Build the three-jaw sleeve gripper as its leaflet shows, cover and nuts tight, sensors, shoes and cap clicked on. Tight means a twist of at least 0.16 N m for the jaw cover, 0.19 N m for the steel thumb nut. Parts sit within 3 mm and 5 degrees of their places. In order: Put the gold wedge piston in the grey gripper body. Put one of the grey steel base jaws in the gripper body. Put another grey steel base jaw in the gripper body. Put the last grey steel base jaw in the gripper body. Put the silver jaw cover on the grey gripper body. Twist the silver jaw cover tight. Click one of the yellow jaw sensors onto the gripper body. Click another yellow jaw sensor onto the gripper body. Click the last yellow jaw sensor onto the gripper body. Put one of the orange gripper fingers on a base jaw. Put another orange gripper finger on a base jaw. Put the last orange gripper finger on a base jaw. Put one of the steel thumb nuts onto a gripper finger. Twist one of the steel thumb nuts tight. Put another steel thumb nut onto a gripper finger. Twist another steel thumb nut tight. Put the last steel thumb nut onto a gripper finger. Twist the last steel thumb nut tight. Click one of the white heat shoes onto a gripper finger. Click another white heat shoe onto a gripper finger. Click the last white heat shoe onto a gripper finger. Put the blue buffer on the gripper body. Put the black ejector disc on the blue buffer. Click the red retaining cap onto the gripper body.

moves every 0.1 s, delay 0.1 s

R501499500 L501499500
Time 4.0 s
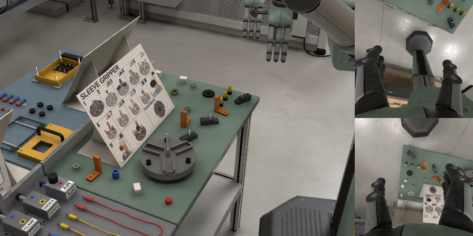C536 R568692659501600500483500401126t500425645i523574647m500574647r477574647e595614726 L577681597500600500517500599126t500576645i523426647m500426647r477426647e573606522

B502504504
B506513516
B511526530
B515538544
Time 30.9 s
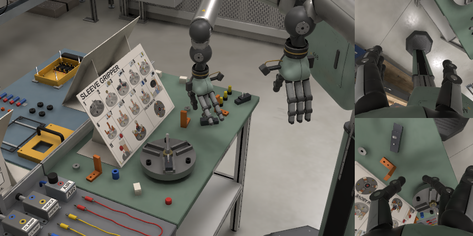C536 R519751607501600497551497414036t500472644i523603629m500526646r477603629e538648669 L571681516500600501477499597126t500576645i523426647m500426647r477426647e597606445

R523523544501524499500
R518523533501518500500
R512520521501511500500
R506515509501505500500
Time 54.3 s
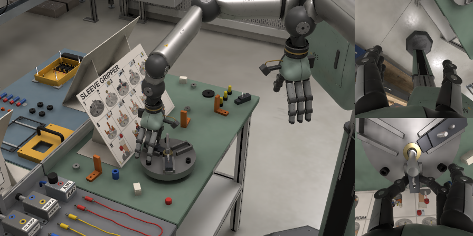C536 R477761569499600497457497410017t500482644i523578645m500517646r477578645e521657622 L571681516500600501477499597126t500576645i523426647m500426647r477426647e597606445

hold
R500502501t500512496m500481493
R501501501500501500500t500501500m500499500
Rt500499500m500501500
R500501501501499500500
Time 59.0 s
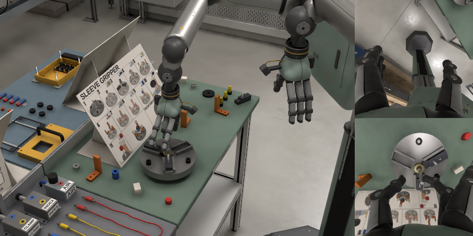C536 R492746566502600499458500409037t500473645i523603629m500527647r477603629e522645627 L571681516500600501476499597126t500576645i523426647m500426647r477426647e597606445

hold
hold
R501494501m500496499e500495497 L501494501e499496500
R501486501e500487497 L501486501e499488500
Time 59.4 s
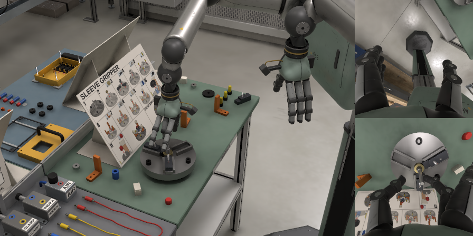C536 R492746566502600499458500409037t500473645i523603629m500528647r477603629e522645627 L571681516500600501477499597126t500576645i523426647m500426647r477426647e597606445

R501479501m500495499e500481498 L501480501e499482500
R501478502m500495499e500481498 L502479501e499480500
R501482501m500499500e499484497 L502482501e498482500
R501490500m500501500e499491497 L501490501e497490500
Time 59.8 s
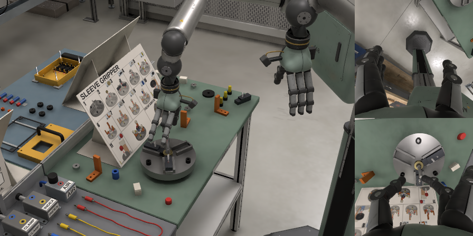C536 R492740566502600499458500409034t500473645i523603629m500524646r477603629e522638627 L571674516500600501477499597126t500576645i523426647m500426647r477426647e597598445

R501498500m500502500
hold
L501499500
hold
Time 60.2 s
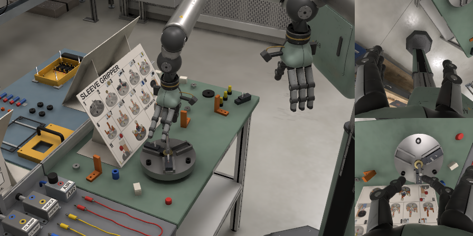C536 R492737566502600499458500409034t500473645i523603629m500525646r477603629e522635627 L571671516500600501477500597126t500576645i523426647m500426647r477426647e597596445

hold
B501504496
B504512487
B507523475
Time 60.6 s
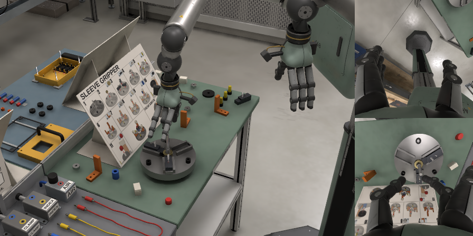C536 R492736567502600499457500409035t500473645i523603629m500525646r477603629e523635627 L571671516500600500477500597126t500576645i523426647m500426647r477426647e596596445

B511533463
B515542453
B518550445
B520556439
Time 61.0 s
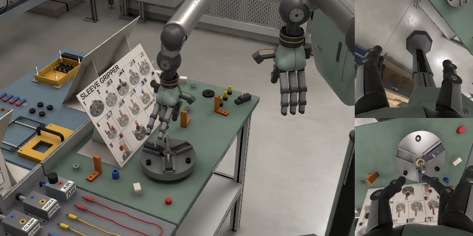C536 R492736568501600499448500414035t500473645i523603629m500525646r477603629e528635625 L565671510500600500487500599126t500576645i523426647m500426647r477426647e583596436

B522560433
B523561431
R501499501 B523562430
B521559434
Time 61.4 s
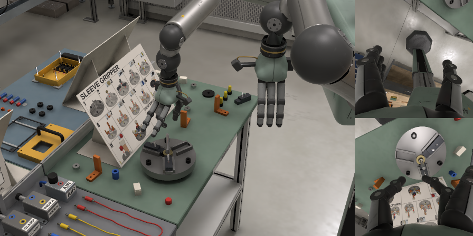C536 R491736570501600499432500426035t500473645i523603629m500525646r477603629e538635619 L551671498500600500507500600126t500576645i523426647m500426647r477426647e554596423

B520555438
B518550443
B516543451
B512536460
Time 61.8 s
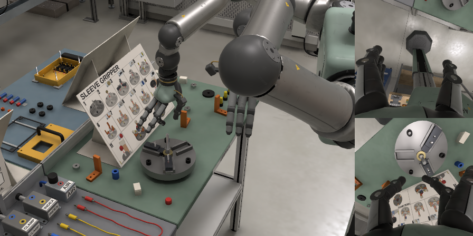C536 R490736572501600499420500441035t500473645i523603629m500525646r477603629e546635611 L535671489500600501526499597126t500576645i523426647m500426647r477426647e525596416

B509526471
B505515483
hold
hold
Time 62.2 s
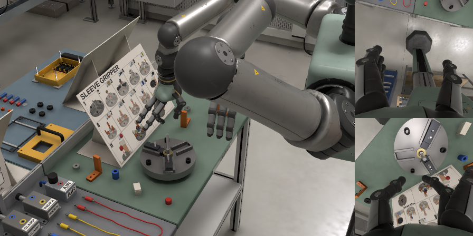C536 R490736573501600498414500448035t500473645i523603629m500525646r477603629e550635608 L527671487501600501535499594126t500576645i523426647m500426647r477426647e510596415

hold
hold
hold
hold
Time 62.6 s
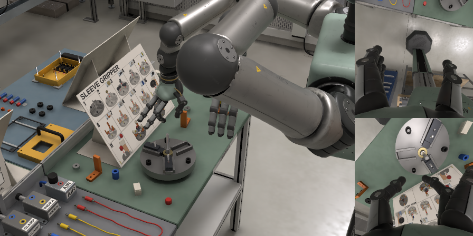C536 R491736574501600498414500448035t500473645i523603629m500525646r477603629e550635608 L528671488500600500535500594126t500576645i523426647m500426647r477426647e510596415

hold
hold
hold
hold
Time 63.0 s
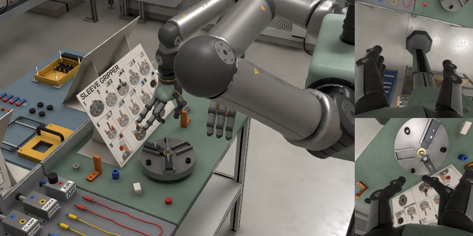C536 R490736574501600498414500448035t500473645i523603629m500525646r477603629e550635607 L528671487500600500535499594126t500576645i523426647m500426647r477426647e510596415

R510495510500495500500
R520492522500489500500
R530497535500483500500
R538505544500478500500t500499500m500501500
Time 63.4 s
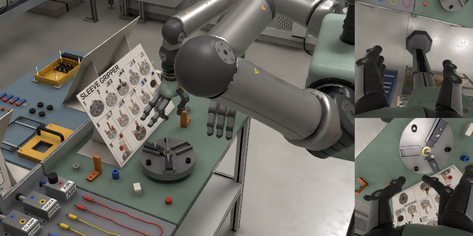C536 R494735578501600498419500442035t500473645i523603629m500525646r477603629e554634612 L528671487500600501535499594126t500576645i523426647m500426647r477426647e510596415

R541510548500475500500e539497531
R542513548500475500500e540499528
R541513547500476500500
R540513545500476500500e544512525
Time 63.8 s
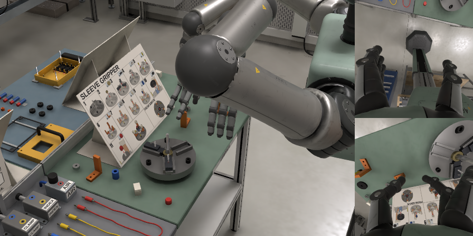C536 R511738598500600498444499417036t500472645i523603629m500526646r477603629e571633625 L528671488500600500535500594126t500576645i523426647m500426647r477426647e510596415

R540513545500476500500e543514521
R541513546500476499500e545516519
R540512546500476500500
R541513546500476500500e543515511
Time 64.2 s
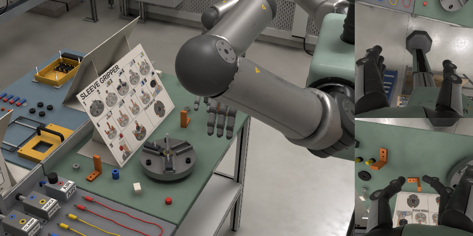C536 R528744618500600498477498403036t500472645i523603629m500526646r477603629e591638635 L528671488500600500535499594126t500576645i523426647m500426647r477426647e510596415

R541514546500475500500e541515508
R541513545500475500500
R540512545500475500500
R540513545501476500500
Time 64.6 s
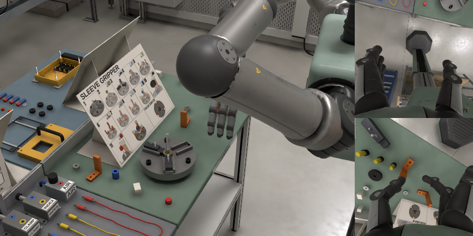C536 R545751639500600497514497401036t500472645i523603629m500526646r477603629e610644639 L528671488500600500535500594126t500576645i523426647m500426647r477426647e510596415

R538515543501476500500
R536518540500477500500e517512499 Le499499501
R528519531500483500500
R519518520501489500500
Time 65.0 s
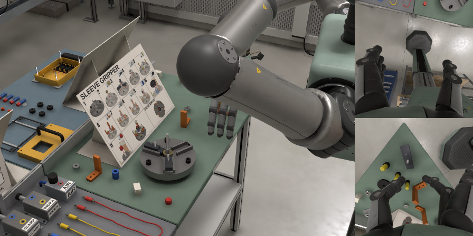C536 R560757656500600497544497410036t500472645i523603629m500526646r477603629e621648639 L528671488500600500535500594126t500576645i523426647m500426647r477426647e510596415

R508513508
R503508501501498500500
R500503499
hold
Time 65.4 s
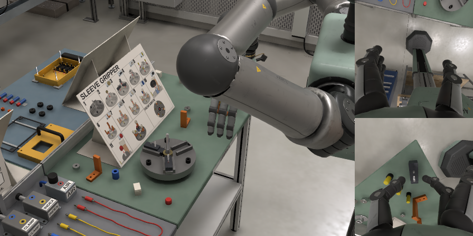C536 R567765664501600497556498417036t500472645i523603629m500526646r477603629e621650639 L528671488500600500535500594126t500576645i523426647m500426647r477426647e510596415

hold
hold
hold
hold
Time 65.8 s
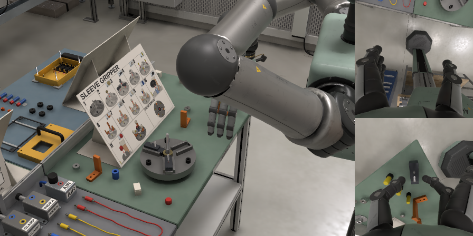C536 R566765664500600498556498417036t500472645i523603629m500526646r477603629e621650639 L528671488500600500535500594126t500576645i523426647m500426647r477426647e510596415

R500498497
hold
R500498498
hold
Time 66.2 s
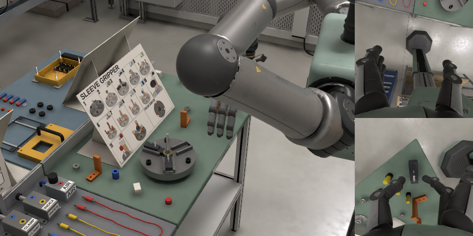C536 R566765664500600498556498417036t500472645i523603629m500526646r477603629e621650639 L528671488500600500535500594126t500576645i523426647m500426647r477426647e510596415

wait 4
R499506498499501500500
R498513497499501499500
R498516498
R499515499
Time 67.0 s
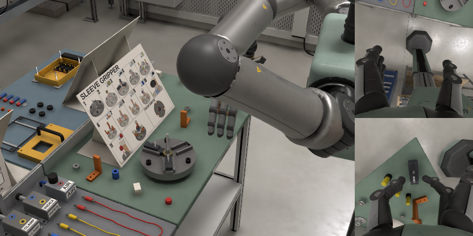C536 R566768663501600497555496417036t500472645i523603629m500526646r477603629e618651639 L528671488500600500535500594126t500576645i523426647m500426647r477426647e510596415

R501512499
R501506499t500501500m500499500
R501502498t500505500m500495500
R501501498500501500500t500508500m500492500
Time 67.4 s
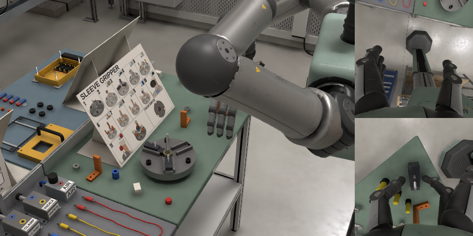C536 R565773664502600497555496417036t500472645i523603629m500526646r477603629e615653639 L528671488500600500535500594126t500576645i523426647m500426647r477426647e510596415

Rt500510500m500490500
R500499499500499500500t500506498i500499501m500491497r500498502
Rt500514495i500496503m500479491r500494505
Rt500521490i500493506m500467482
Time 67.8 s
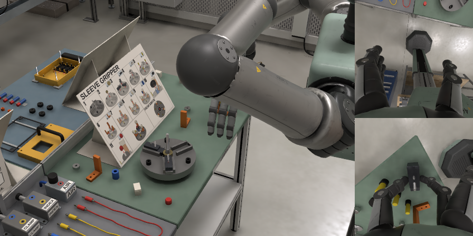C536 R565774663502600496555496416022t500480645i523603629m500519647r477603629e615654639 L528671488500600500535500594126t500576645i523426647m500426647r477426647e510596415

Rt500523489i500494505m500466481r500494505
Rt500524489i500494505m500466482r500494505
R501497499i500494505r500494505
R501494499i500493505r500493505
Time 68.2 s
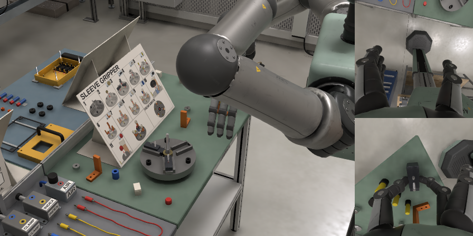C536 R565774664502600496556496417017t500481644i523597634m500516645r477597634e614654639 L528671488500600500535500594126t500576645i523426647m500426647r477426647e510596415

R499488496m500466481
R491478484
R481468472m500465481r500497501
R475468462
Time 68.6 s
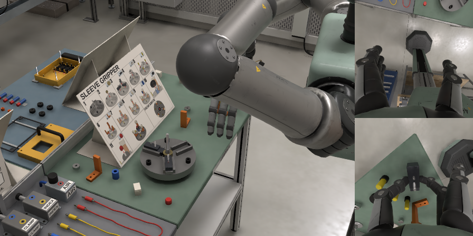C536 R564770661502600496556496417017t500482644i523587641m500517645r477589640e617652639 L528671488500600500535500594126t500576645i523426647m500426647r477426647e510596415

R471473457r500496502
R470477455500500500500r500494503e483493500
R469479455r500493504e477491499
R469480454
